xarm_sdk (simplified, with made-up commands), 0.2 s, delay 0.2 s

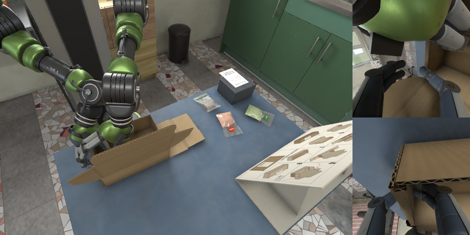R 458 -121 27, 41 -4 -91, 6 100 -2, 5, tips 0 -13 145, 12 9 144, -12 8 143. L 504 -131 115, 9 -79 -60, 20 61 -77, 28, tips 0 25 147, 12 -20 147, -12 -20 147. Base. Camera 852 -83 640, -53 36 -77, 53 85 3
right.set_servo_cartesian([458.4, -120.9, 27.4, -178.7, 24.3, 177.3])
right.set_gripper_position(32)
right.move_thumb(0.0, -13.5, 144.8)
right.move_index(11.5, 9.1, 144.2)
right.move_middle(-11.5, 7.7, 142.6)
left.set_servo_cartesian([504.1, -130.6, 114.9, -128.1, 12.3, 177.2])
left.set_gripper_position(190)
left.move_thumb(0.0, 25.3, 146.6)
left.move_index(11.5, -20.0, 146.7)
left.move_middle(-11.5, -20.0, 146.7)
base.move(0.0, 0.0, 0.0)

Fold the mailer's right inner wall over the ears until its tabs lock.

right.set_servo_cartesian([458.6, -121.7, 26.2, -180.3, 23.7, 176.7])
right.move_thumb(0.0, -15.0, 144.7)
right.move_index(11.5, 9.2, 144.1)
right.move_middle(-11.5, 7.8, 142.6)
left.set_servo_cartesian([505.2, -114.8, 123.5, -128.0, 12.3, 177.2])
left.set_gripper_position(98)
left.move_thumb(0.0, 17.8, 144.2)
left.move_index(11.5, -16.5, 145.7)
left.move_middle(-11.5, -16.5, 145.7)
